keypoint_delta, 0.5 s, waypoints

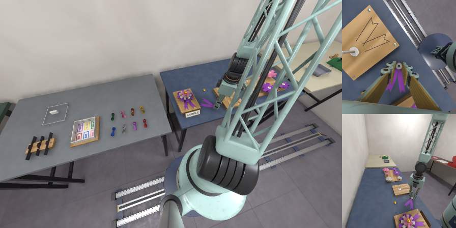R 339 673 510, 0 100 0, -47 0 -89, 23. Base. Camera 689, 0 84 54, 100 0 0

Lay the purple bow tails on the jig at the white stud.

R508410510492501498510500502
